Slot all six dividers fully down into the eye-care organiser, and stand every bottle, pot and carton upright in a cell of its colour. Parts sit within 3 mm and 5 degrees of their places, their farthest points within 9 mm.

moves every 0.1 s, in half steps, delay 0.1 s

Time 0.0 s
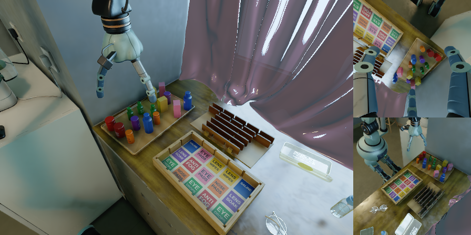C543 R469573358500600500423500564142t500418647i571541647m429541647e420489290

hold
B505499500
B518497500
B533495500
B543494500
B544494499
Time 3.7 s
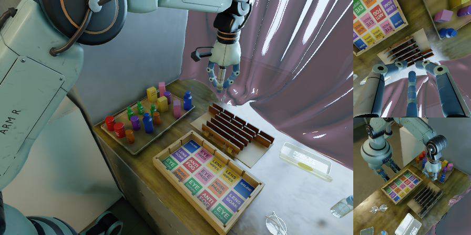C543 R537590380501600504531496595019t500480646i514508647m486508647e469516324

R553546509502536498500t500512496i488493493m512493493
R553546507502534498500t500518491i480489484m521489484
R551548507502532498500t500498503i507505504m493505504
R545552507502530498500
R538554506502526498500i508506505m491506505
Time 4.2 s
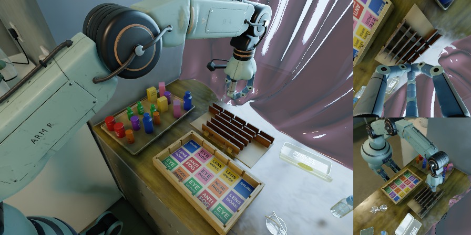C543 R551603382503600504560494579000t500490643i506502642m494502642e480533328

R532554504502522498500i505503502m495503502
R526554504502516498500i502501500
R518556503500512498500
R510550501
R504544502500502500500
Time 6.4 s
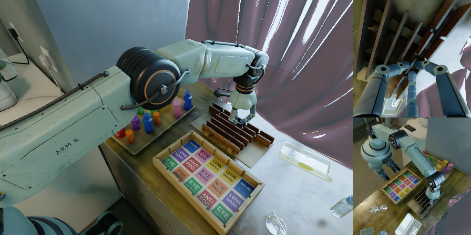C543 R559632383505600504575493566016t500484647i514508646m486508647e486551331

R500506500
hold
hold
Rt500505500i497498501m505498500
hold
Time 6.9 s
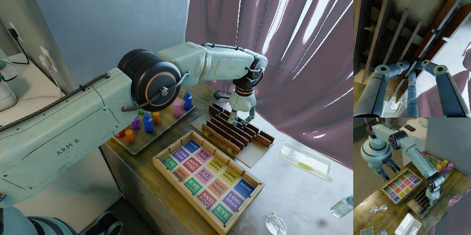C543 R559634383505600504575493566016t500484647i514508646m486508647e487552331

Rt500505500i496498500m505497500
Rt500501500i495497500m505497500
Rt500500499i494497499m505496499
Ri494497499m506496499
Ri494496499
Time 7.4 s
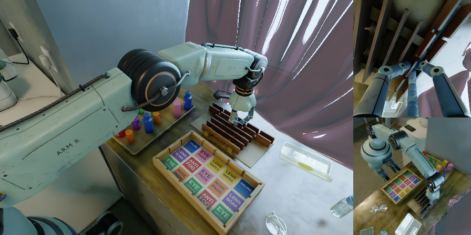C543 R559634383505600504575493566006t500487647i508505647m492505647e487552331

Rt500514494i486491491m515491490
Rt500525486i474484477m527484476
Rt500532478i466480464m535480463
Rm534480465
Ri467481466
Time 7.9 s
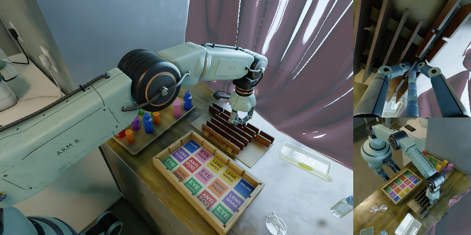C543 R559634383505600504575493566000t500489646i505503646m495503646e487552331

hold
hold
R500486500
R500468500
R498446496
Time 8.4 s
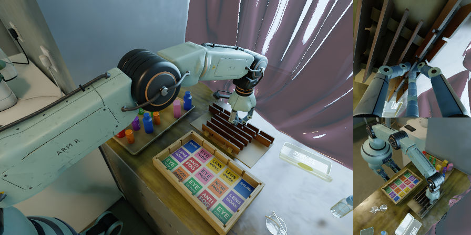C543 R559633383505600504575493566000t500489646i505504646m495504646e486551331

R493434488
R480452471
R469476456
R458492439
R451496425498500502500
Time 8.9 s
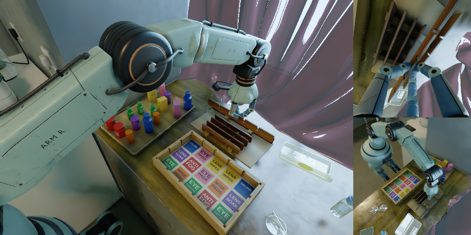C543 R555621377506600504575493566000t500490646i505504646m495504646e482536327

R447498417
R442500416498500502500
R442502416
R442500416498500504500
R445500417496500504500
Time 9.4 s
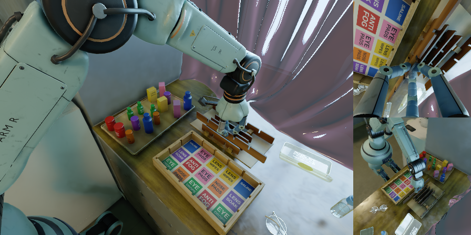C543 R541620355505600504575493566000t500490646i505504646m495504646e472514316

R447502421
R456508435
R467512450498500502500
R480516469
R491514485
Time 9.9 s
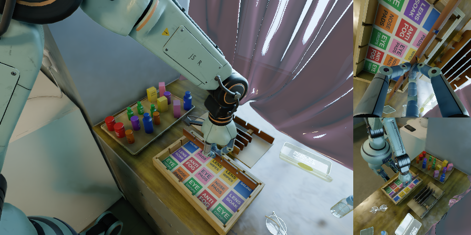C543 R528622336503600503575496566000t500490646i505504646m495504646e465503308

R498510494
hold
hold
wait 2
R498502502
R498504502500498502500
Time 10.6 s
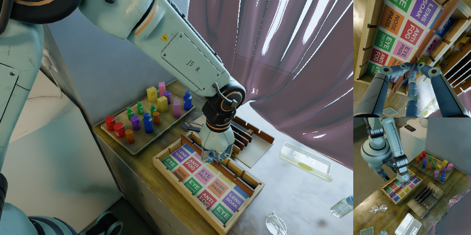C543 R527624334503600502575496566000t500490646i505504646m495504646e465503308

R500510502
R500512500
R498510502
R496508504
R498508502
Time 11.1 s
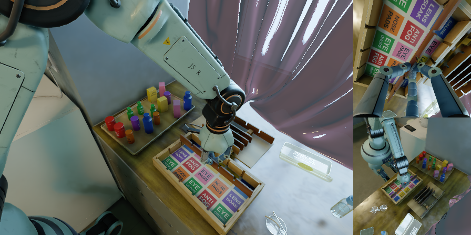C543 R526626334502600502575497567000t500490646i505504646m495504646e466504309

R500508500
R500510500
R500510500
hold
hold
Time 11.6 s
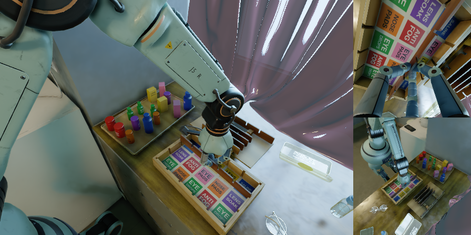C543 R526629334502600502575497567000t500490646i505504646m495504646e467505309

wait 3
Rt500516491i481489485m519488485
Rt500499500i499500500m501500500
Rt500498500i502501500m498501500
Rt500496500i503501500m497501500
Rt500497499i503501499m497501499
hold
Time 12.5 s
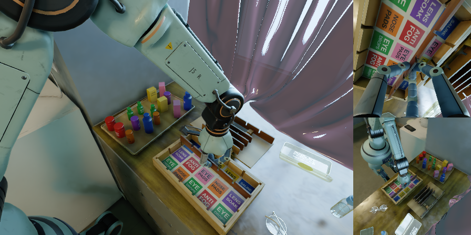C543 R526629334502600502575497567006t500485646i507506646m492506647e467506309

Rt500500499i502501500
Rt500502500
R500494500498500500500t500490501i513507501m487507501
R500482500494500504500t500487501i514508501m486508501
R498474502493500508500i512506500m488507500
R494472502493500508500
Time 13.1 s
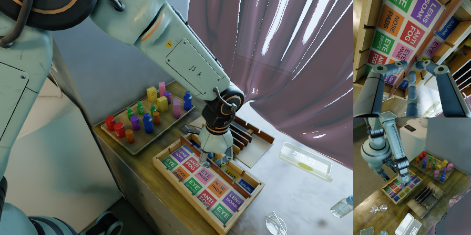C543 R526627334501600500575499567027t500477646i518511646m482511647e467505309

R486478501491500509500i503501500
R476486504491502511500
R476496504495500508500
R484502501
R492508501
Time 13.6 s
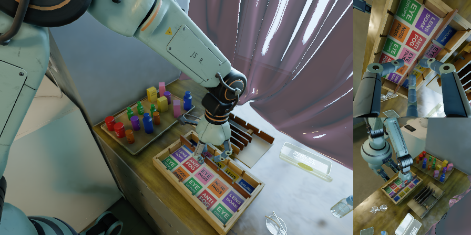C543 R522622335493599493574510566039t500472646i524514646m476514646e465505310

R496514500
R498518500
R500520500
R500522500
R500522500
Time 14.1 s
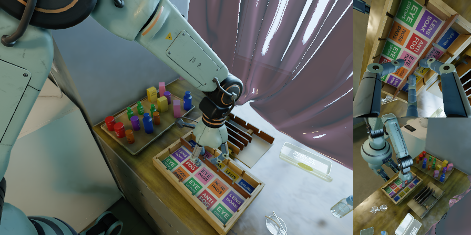C543 R520626335492599493574510566039t500472646i524514646m476514646e467506311

R500522500
R500522500
R500518498i501500501m499500501
hold
R498514498i501502502
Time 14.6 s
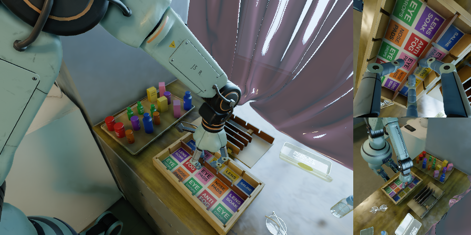C543 R521630335493600494574510566039t500472646i524513645m476513645e468508312

hold
Ri502503502m499502502
hold
Ri502504502m499503502
hold
Ri502505503m498504503
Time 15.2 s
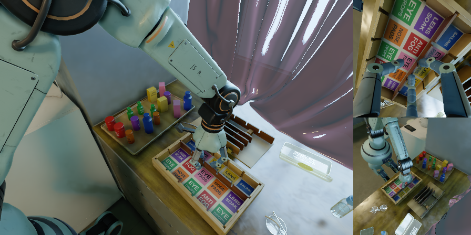C543 R520630335493600494574509566038t500472646i524512646m476512646e468507312

hold
Ri503506503m498505503
R500510500
R500496500
R504480506t500508500i494498501m507497501
R517470519500500500500t500512500i490493499m506495499
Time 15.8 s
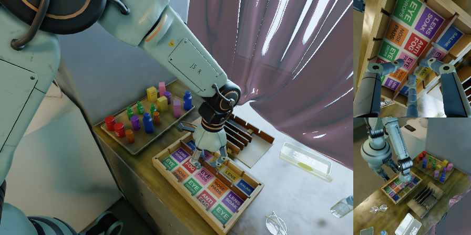C543 R520629335492599493574510566042t500472646i525516648m476516648e468507312

R530470534502502496500i493494498m508494498
R546484555506502494500t500505500i494495499m506496499
R559494570507500492500t500504498i492495496m509495496
R565500578507500492500t500501500i499499500m501499500
R567500582507500492500t500505498i494497497m506496497
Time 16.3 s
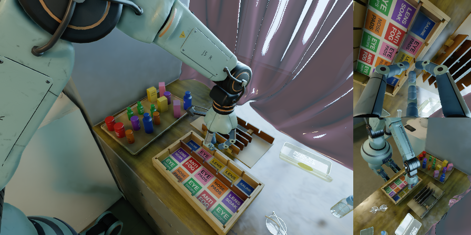C543 R532624349497600497575504566013t500485646i513507645m487508645e470511315

R567500582509500491500t500510495i488493493m512493493
R567502584509500489500t500498501i501501501m499501501
R569502584509500489500
R567500582509500489500
R565500578509500489500
